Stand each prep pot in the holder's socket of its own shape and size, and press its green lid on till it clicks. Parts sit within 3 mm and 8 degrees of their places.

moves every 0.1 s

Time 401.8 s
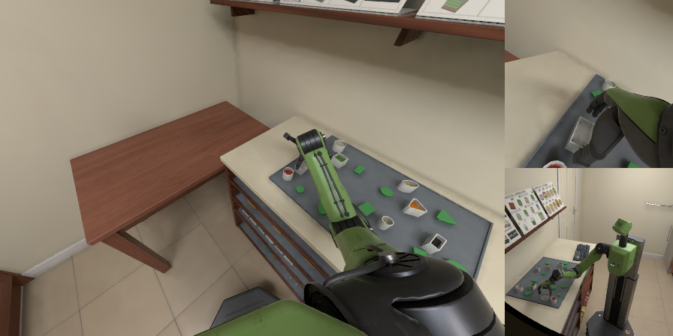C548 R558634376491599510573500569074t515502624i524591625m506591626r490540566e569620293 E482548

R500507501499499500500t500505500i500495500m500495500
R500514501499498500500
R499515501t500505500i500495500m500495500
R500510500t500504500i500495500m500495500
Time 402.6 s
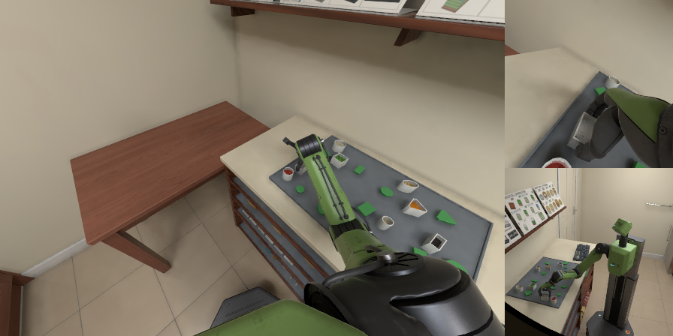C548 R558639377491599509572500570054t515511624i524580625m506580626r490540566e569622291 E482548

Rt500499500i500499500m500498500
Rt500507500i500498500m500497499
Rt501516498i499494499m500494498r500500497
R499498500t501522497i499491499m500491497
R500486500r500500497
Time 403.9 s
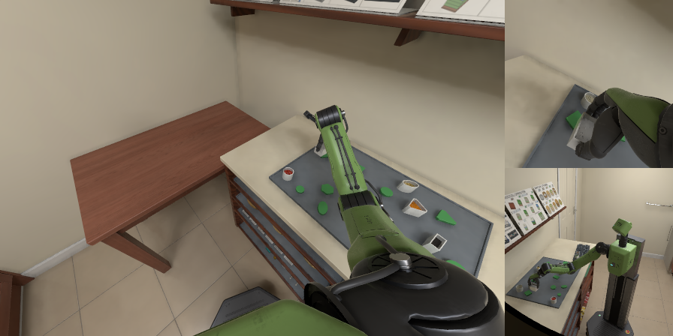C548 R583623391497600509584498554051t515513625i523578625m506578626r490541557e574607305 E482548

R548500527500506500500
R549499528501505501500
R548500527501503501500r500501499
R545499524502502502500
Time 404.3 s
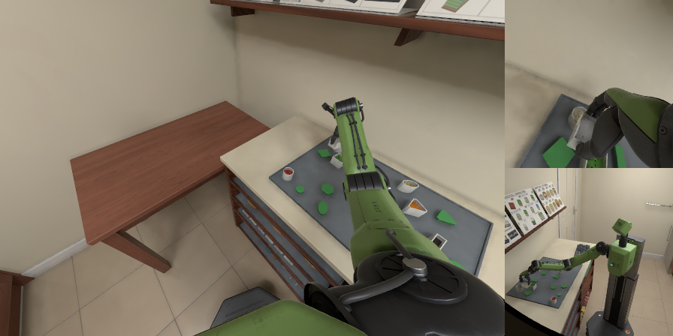C548 R602624402495599509588500548051t515513625i523578625m506578626r490542556e576596313 E482548

R537500520502500502500
R522499512
R508499504
hold
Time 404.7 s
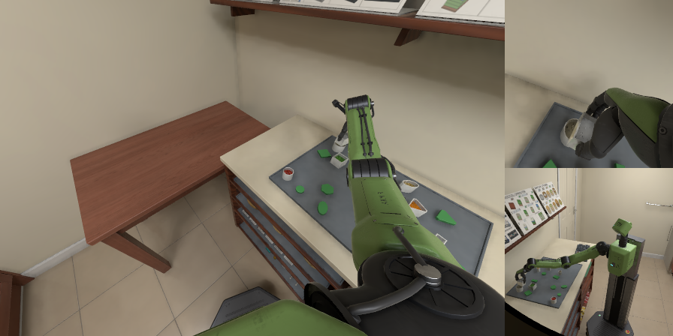C548 R610623407494599511587500548051t515513625i523578625m506578626r490543556e576587317 E482548

hold
R500500500
B500500496
B500500489
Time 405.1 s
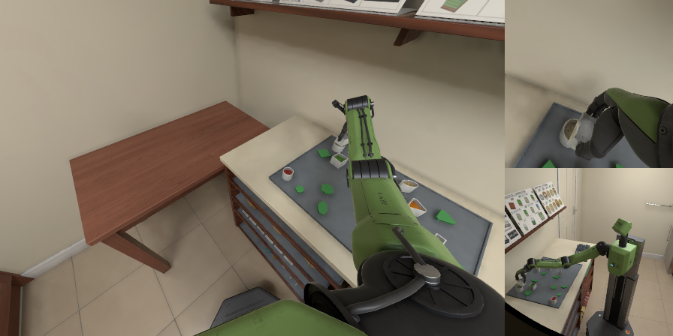C548 R610624407494599511587500549051t515513625i523578625m506578626r490543556e576587317 E482548

B500500479
R501499499 B500500470
B500500462
B500500454
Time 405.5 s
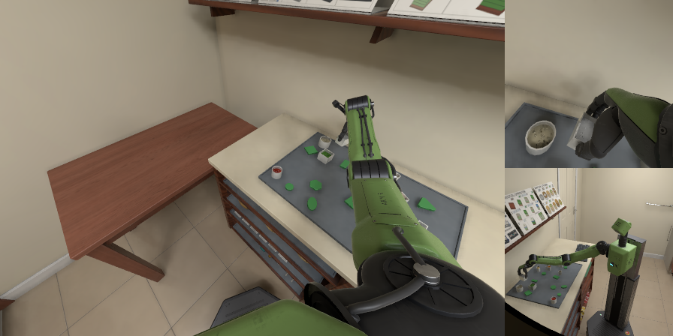C548 R611623406494599511588500548051t515513625i523578625m506578626r490543556e575588318 E482548

R501500500 B500500447
B500500440
B500500434
B500500428
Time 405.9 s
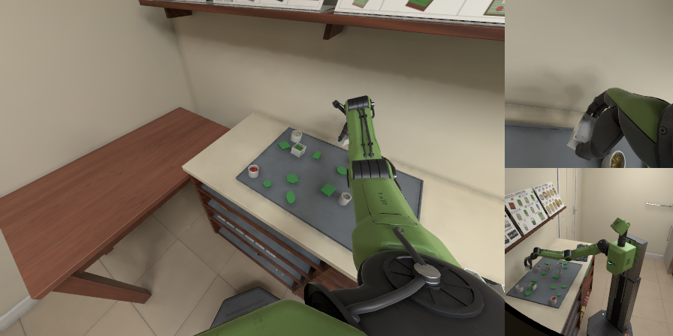C548 R611624406494599511588500548051t515513625i523578625m506578626r490543556e574587318 E482548

R500499499 B500500424
R500499499500501500500 B500500420
B500500417
B500500414
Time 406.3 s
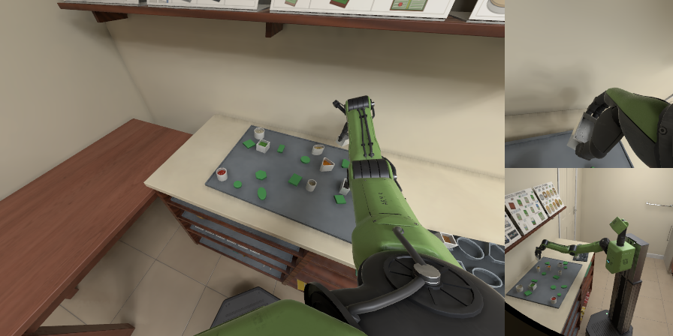C548 R611624406494599511588500548051t515513625i523578625m506578626r490543556e573587319 E482548

B500500412
B500500412
B500500412
B500500414
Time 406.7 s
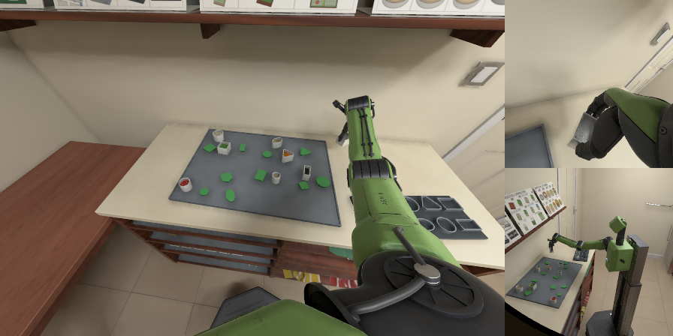C548 R611624406494599511588500548051t515513625i523578625m506578626r490543556e573587319 E482548

B500500416
B499500419
B499500423
B500500428
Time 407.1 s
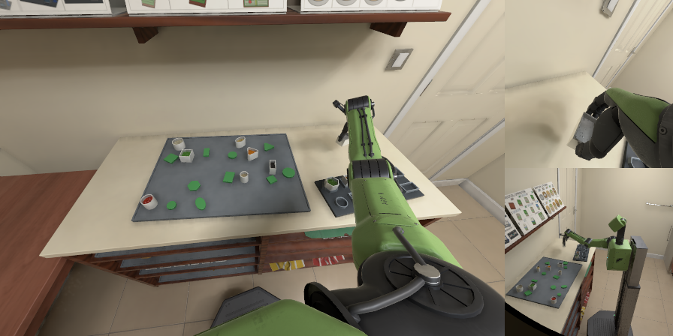C548 R611624406494599511588500548051t515513625i523578625m506578626r490543556e573587319 E482548

B500500433
B500500439
R499499500 B500500446
B500500453
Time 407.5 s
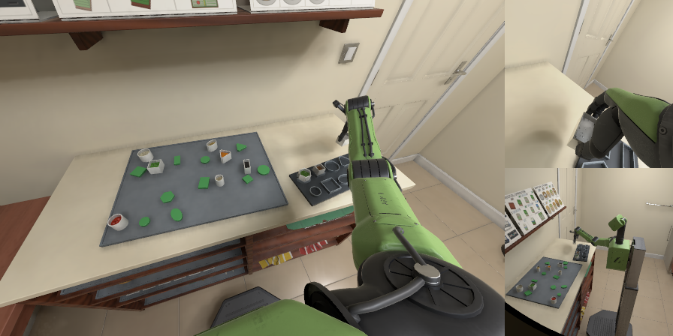C548 R611624406494599511588500548051t515513625i523578625m506578626r490543556e576587317 E482548

B500500462
R498499500 B500500470
B500500478
B500500487
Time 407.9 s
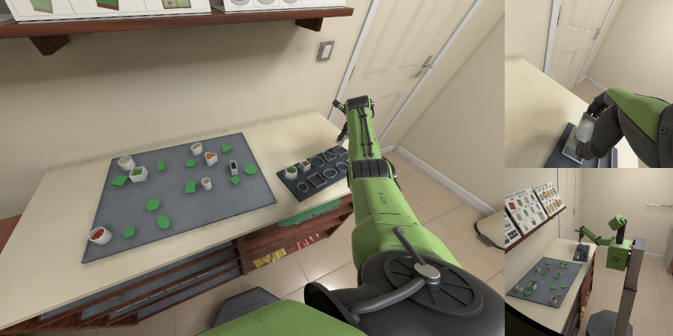C548 R611623406494599511588500548051t515513625i523578625m506578626r490543556e576587317 E482548

R498499500500500500500
hold
hold
R500500500
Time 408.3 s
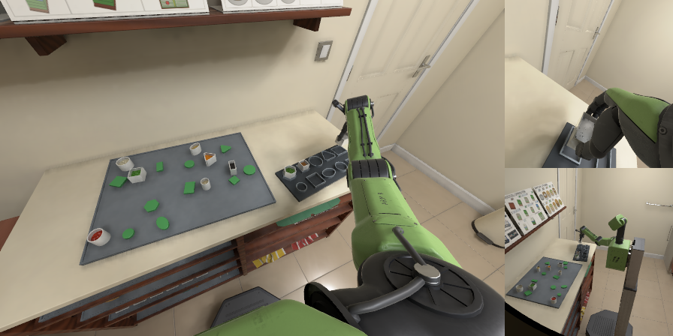C548 R610623407494599511588500548051t515513625i523578625m506578626r490543556e576587317 E482548

hold
hold
hold
R500508499
R501517498
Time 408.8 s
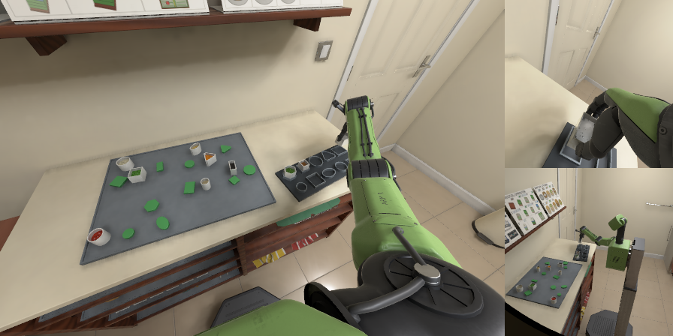C548 R610625407494599511588500548051t515513625i523578625m506578626r490543556e576588317 E482548

R502522498499500500500
R501519499
R500515499500499500500
R500512499
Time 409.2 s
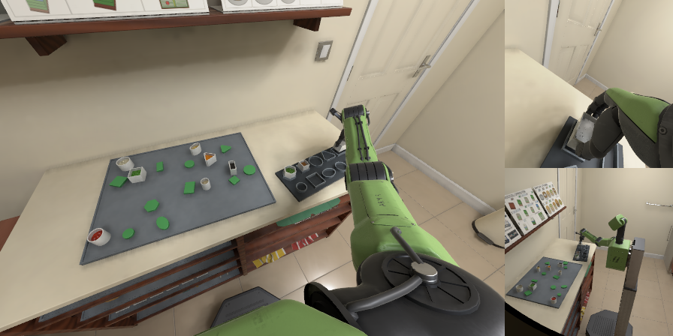C548 R611632406493599510588501548051t515513625i523578625m506578626r490543556e575590316 E482548

R500511500t500522496i500490499m499490497
R500511500
R500511499
R500509500
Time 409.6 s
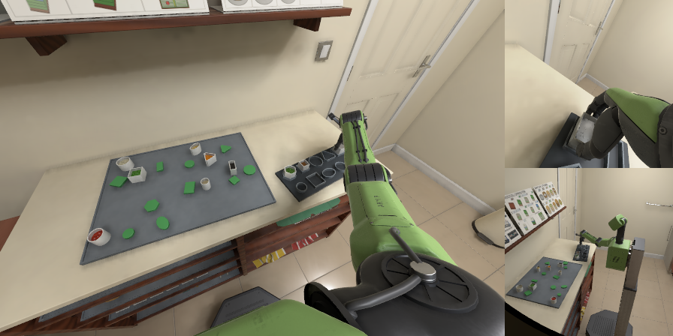C548 R611637406493599511587501549051t515513624i524578625m506579625r490543556e575591316 E482548

R500505500
hold
R499502500500500500500
hold
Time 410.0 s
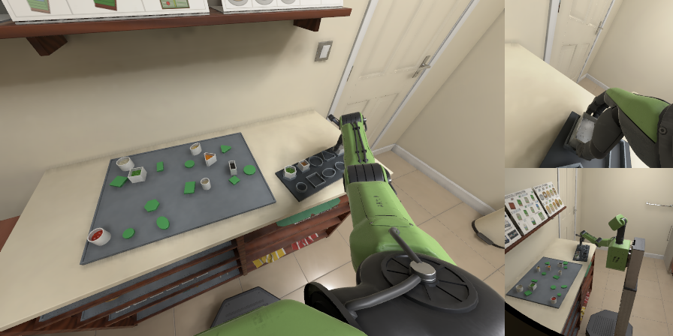C548 R611639406493599511587500549051t514513624i524578625m506579625r490543556e575591316 E482548

Rt501516498i500493499m500492498
R500501500t500505500i500497500m500497500
R500500500t500499500i500501500m500501500
Rt500498500i500502500m500502500
R499497500t500497500i500503500m500503500
R499485499500501500500t500496500i500504500m500504500
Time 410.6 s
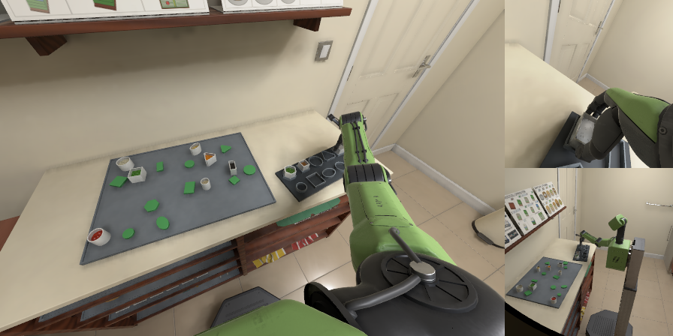C548 R611638406493599511587501549056t514510624i524581625m506581625r490543556e575591316 E482548

R499473497500503500500t500491500i500511500m500510500r500498504
R496469488501509500500t500493500r500497506
R492474476502515500500r500497507
R488484467502518500500r500499506
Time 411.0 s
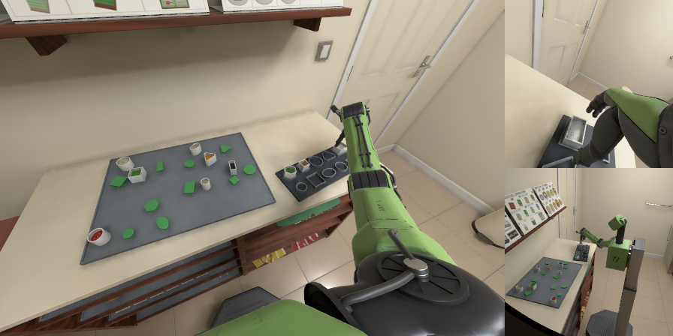C548 R609627401495599513592500538074t514502624i524591625m506590625r490540561e578594313 E482548

R487494463502519501500i499500500
R487499462501519501500
R488501465501517500500r500501501
R492501478500511500500
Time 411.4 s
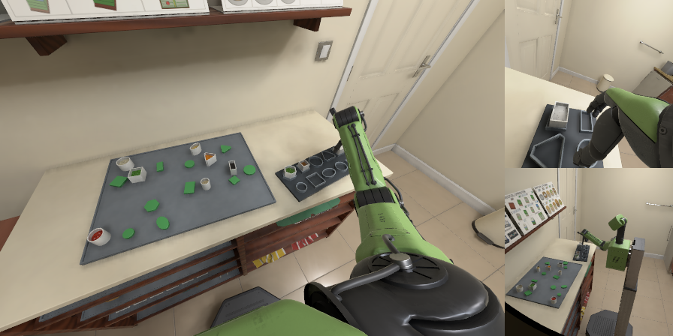C548 R604626387499598517599499514074t514502624i523591625m506591625r490540565e583602304 E482548

hold
R499500499
hold
R500500500500500500500
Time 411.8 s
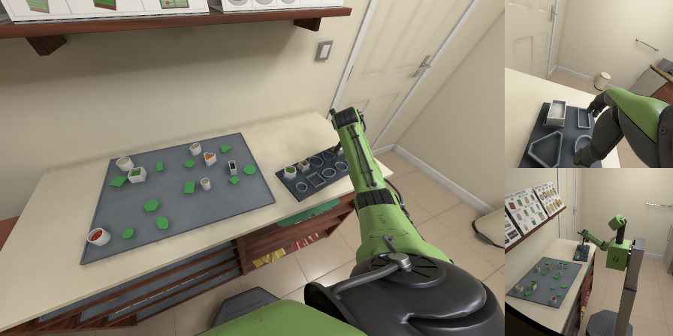C548 R603626385499599517600499510074t514502624i523591625m506591625r490540566e583602303 E482548

hold
B500500505
B501500515
B502500527
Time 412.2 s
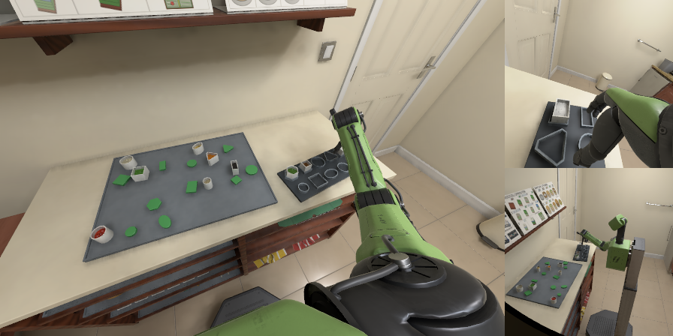C548 R603626385499599517600500510074t514502624i523591625m506591625r490540566e583602303 E482548

R498500501 B503500538
R497500501 B504500547
B505500557
B505500565
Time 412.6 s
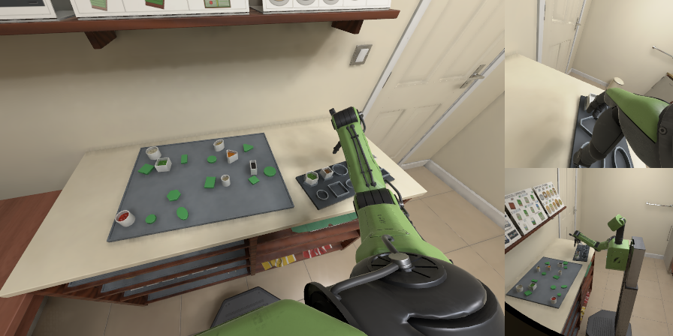C548 R603626385499598517600500510074t514502624i523591625m506591625r490540566e585602301 E482548

B505500572
R499499500500499500500 B506500577
B507500580
B507500583
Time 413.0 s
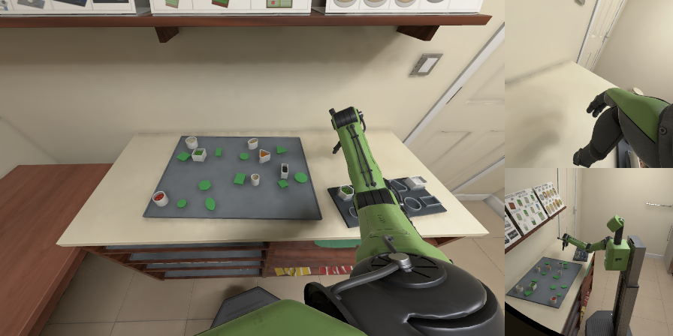C548 R603626385499599517599500510074t514502624i523591625m506591625r490540566e585602301 E482548

R499500500 B506501585
B506501585
B507501583
B507500578
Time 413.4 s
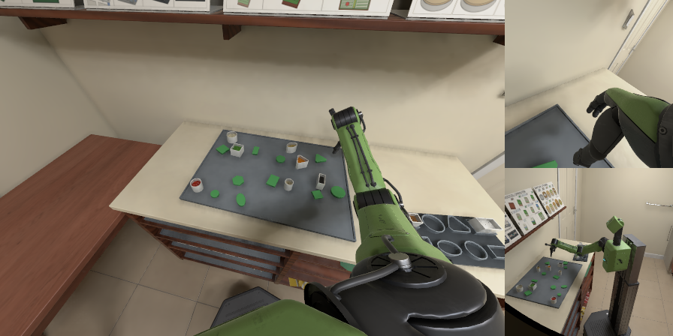C548 R603626385499599517599500510074t514502624i523591625m506591625r490540566e585602301 E482548

B506500573
B505500566
B504500559
B504500549
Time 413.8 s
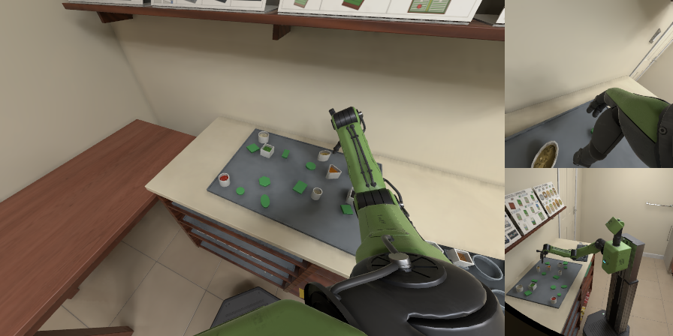C548 R603626385499599517599500510074t514502624i523591625m506591625r490540566e584602302 E482548

R501500500 B503500539
B503500529
R501500499500501500500 B502500518
R501499499
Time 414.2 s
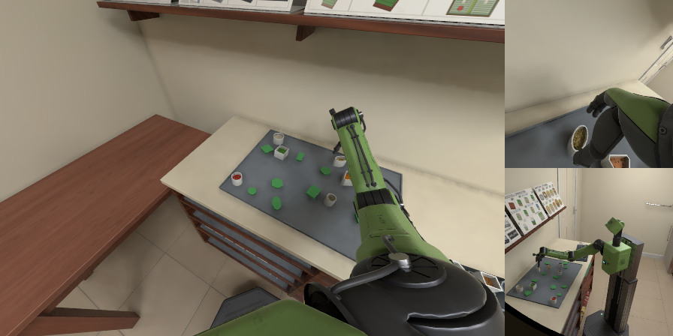C548 R603626385499599517600499510074t514502624i523591625m506591625r490540566e583602303 E482548

hold
hold
R500500500
hold
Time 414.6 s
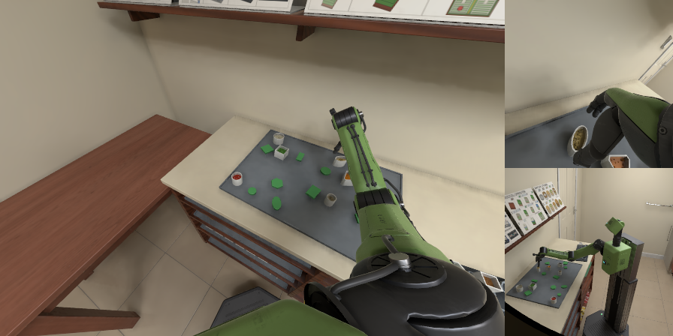C548 R603626385499599517600500510074t514502624i523591625m506591625r490540566e583602303 E482548

hold
R500508500
R501516499
R501520499
